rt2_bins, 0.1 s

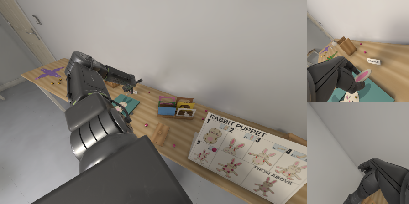R 541 -279 548, 75 63 -21, 65 -76 5, 81, tips 13 -10 103, 18 89 104, 3 90 105, -11 90 102, -24 88 86. L 309 710 106, 13 1 -99, 13 -99 1, 8, tips 13 -26 104, 13 -56 105, 5 -38 53, -9 -36 47, -18 -35 43. Base. Head 56 46. Camera 97 68 669, 39 58 -72, 83 -56 0

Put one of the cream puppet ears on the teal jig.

0 128 128 128 128 128 128 0 128 128 128 128 128 128 128 128 128 128 128 128 128 128 128 119 134 121 128 128 151 255 128 128 128 128 128 128 128 128 128 128 128 128 128 128 128 128 128 128 128 128
